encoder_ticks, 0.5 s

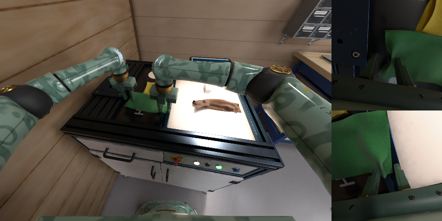R joints 97 8 -93 78 120 -103 117, 518 8 933, 2 1 -100, -24 -97 -1, 32. L joints 89 27 -79 67 116 -110 60, 609 198 921, 0 -4 -100, -24 -97 3, 36. Torso joints 293. Base. Head 0 49. Camera 162 0 1326, 66 0 -75, 0 -100 0
3151,2137,993,2938,3413,871,3377,32,3055,2359,1153,2805,3367,792,2731,36,293,0,0,2048,2048,2602

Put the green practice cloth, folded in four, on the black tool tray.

3168,2159,1003,2976,3411,878,3390,32,3055,2355,1154,2813,3362,795,2730,40,293,0,0,2048,2049,2603
